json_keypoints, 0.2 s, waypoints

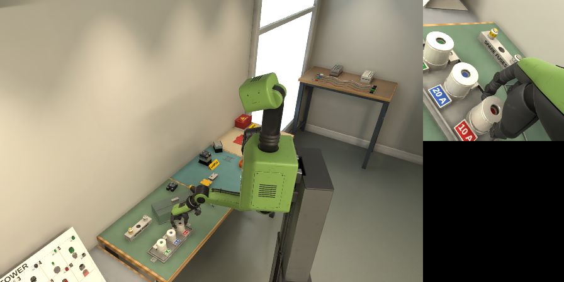R 400 -174 56, 0 0 -100, 100 -6 0, 14, tips 0 26 124, 31 65 125, 7 45 69, -10 42 61. Base. Camera 159 895 1219, 8 -84 -53, -99 -10 2
{"arm": {"points": [399.3, -174.1, 176.1, 382.8, -172.9, 56.0, 416.3, -174.8, 56.1], "thumb": [0.2, 26.3, 124.4], "index": [31.3, 65.0, 125.3], "middle": [6.5, 44.7, 69.4], "ring": [-9.9, 41.9, 61.4]}, "base": [0.0, 0.0, 0.000]}

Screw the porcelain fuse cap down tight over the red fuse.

{"arm": {"points": [398.9, -173.7, 176.1, 387.7, -173.0, 56.1, 410.0, -174.3, 56.1], "thumb": [16.2, 40.3, 121.4], "index": [22.2, 50.5, 119.2], "middle": [6.5, 44.7, 69.5], "ring": [-9.9, 41.8, 61.5]}, "base": [-0.1, 0.0, 0.000]}
